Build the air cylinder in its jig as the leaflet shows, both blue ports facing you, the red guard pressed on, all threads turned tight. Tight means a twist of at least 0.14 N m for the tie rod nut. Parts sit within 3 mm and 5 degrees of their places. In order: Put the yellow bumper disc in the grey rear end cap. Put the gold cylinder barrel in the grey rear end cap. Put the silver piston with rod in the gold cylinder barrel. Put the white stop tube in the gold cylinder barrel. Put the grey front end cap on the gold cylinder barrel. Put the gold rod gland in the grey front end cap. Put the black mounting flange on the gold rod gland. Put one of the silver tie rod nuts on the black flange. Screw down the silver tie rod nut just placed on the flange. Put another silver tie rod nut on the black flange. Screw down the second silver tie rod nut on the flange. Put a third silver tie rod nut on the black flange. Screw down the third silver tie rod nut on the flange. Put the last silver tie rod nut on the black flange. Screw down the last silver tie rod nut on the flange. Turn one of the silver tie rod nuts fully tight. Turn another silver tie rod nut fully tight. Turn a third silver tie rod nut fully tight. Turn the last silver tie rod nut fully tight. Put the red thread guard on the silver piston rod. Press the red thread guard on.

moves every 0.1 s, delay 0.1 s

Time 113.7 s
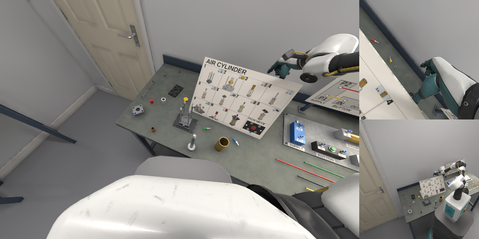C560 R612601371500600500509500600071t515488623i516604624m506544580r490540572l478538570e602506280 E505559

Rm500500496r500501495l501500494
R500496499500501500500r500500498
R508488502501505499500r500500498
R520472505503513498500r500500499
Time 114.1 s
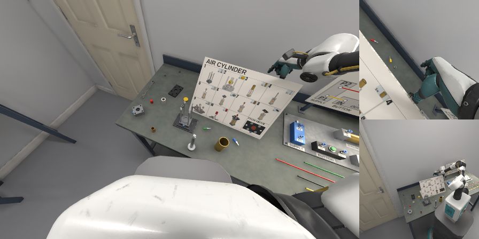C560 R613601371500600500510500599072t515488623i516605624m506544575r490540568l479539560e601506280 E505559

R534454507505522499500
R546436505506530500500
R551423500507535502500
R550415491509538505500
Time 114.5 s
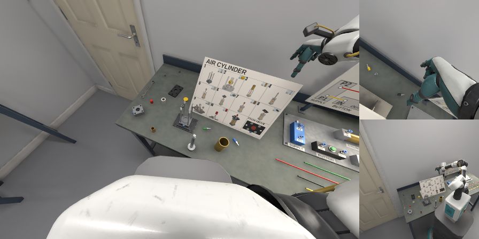C560 R628582373501600506541494591072t515488623i516605624m506544575r490540567l479539559e601502276 E505559

R546412482510539508500
R539417474510537510500
R530425471509533512500
R521438471508528512500
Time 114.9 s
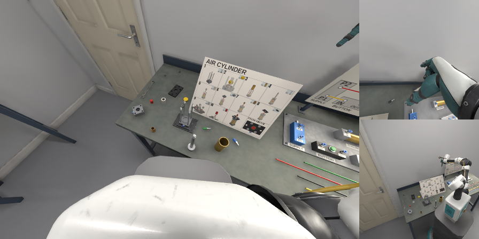C560 R647546366495597522584492553072t515488623i516605624m506544575r490540567l479539559e599492265 E505559

R512454476506520510500
R506471484504513506500
R502486492
hold
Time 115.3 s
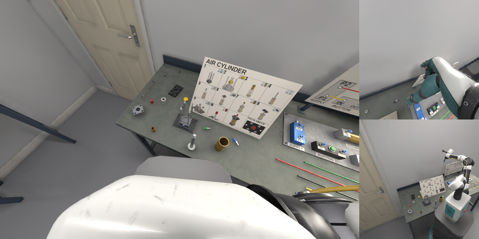C560 R650533359490595530594498535072t515488623i516605624m506544575r490540567l479539559e597489261 E505559

hold
hold
R498498499
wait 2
R497497498
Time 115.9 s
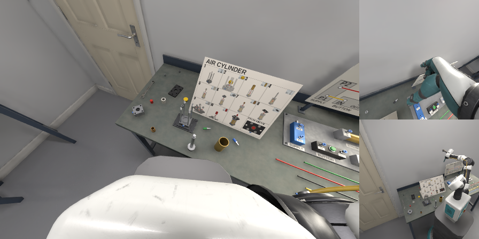C560 R650533359491595530594498535072t515488623i516605624m506544575r490540567l479539559e597489260 E505559

R496496498
hold
hold
hold
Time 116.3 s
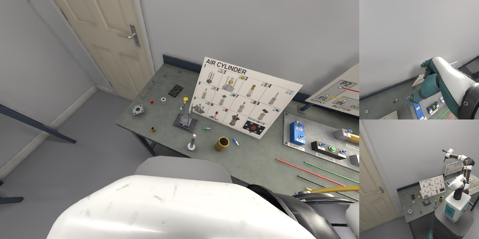C560 R650532359491595530594498535072t515488623i516605624m506544575r490540567l479539559e597488260 E505559

hold
R501501497500502501500
R506505493499505502500
R512511488498509502500
R518517483498514502500
R523523478498518502500
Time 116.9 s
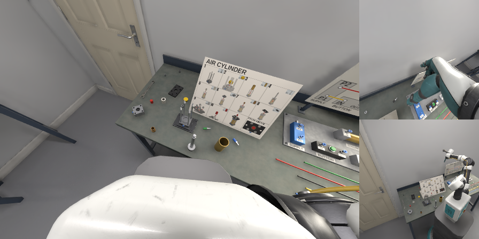C560 R653535357491595530596501529072t515488623i516605624m506544575r490540567l479539559e599490259 E505559

R528527473499522502500
R530529470499525501500
R531530467500528499500
R531530466501529497500
